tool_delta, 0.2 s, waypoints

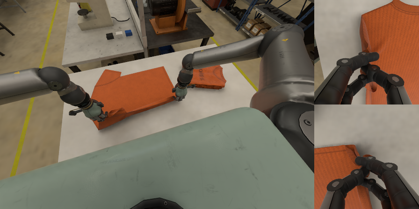R 151 666 387, 0 100 1, 29 1 -96, 0, tips 0 -4 142, 23 -11 140, 0 12 149, -23 -11 141. L -315 571 211, 1 100 1, -29 0 96, 0, tips 0 -1 140, 23 12 139, 0 -15 149, -23 13 140. Base. Camera 740, 0 90 44, 100 0 0

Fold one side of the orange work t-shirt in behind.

R500485499500500500500t500520488i500501499m500476489r500498499 L500541496499500500500t500484489i500500500m500523490r500500500 B500500500
